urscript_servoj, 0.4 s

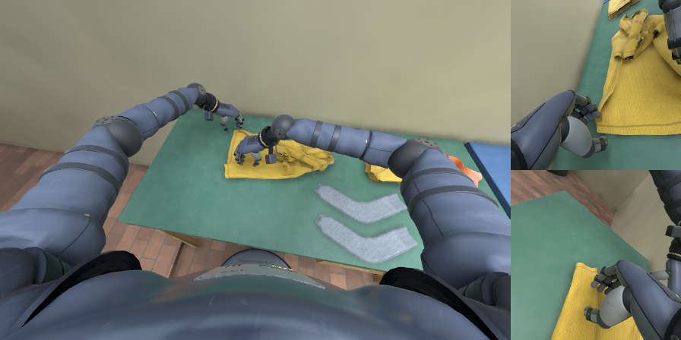R joints 68 24 -88 92 80 -47 -16, 488 50 864, 0 2 -100, 16 99 2, 35, tips 15 22 124, 21 72 126, 4 72 126, -13 72 122, -28 74 109. L joints 72 22 -87 42 117 -52 -63, 686 134 846, 1 -3 -100, -39 92 -3, 35, tips 15 -22 125, 21 -71 126, 4 -72 125, -12 -72 122, -28 -74 110. Torso joints 712. Base. Head 3 58. Camera 119 4 1408, 53 3 -85, 5 -100 0
servoj([1.1889, 0.4145, -1.5352, 1.6074, 1.3911, -0.8211, -0.2812]) # right
rq_move(163) # right
set_thumb([0.015, 0.022, 0.124]) # right
set_index([0.021, 0.072, 0.126]) # right
set_middle([0.004, 0.072, 0.126]) # right
set_ring([-0.013, 0.072, 0.122]) # right
set_little([-0.028, 0.074, 0.109]) # right
servoj([1.2634, 0.3827, -1.5170, 0.7324, 2.0398, -0.9109, -1.0923]) # left
rq_move(163) # left
set_thumb([0.015, -0.022, 0.125]) # left
set_index([0.021, -0.071, 0.126]) # left
set_middle([0.004, -0.072, 0.125]) # left
set_ring([-0.012, -0.072, 0.122]) # left
set_little([-0.028, -0.074, 0.110]) # left
set_torso([0.712])
set_base([0.000, 0.000, 0.0000])
set_head([0.0520, 1.0139])

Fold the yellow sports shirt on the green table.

servoj([1.1611, 0.3116, -1.5460, 1.5185, 1.3435, -0.7988, -0.2563]) # right
set_thumb([0.015, 0.023, 0.125]) # right
set_middle([0.004, 0.071, 0.126]) # right
servoj([1.2430, 0.3331, -1.5034, 0.6602, 2.0403, -0.9079, -1.1265]) # left
set_thumb([0.015, -0.023, 0.125]) # left
set_little([-0.028, -0.073, 0.110]) # left
set_base([0.000, 0.000, -0.0002])
set_head([0.0490, 1.0137])
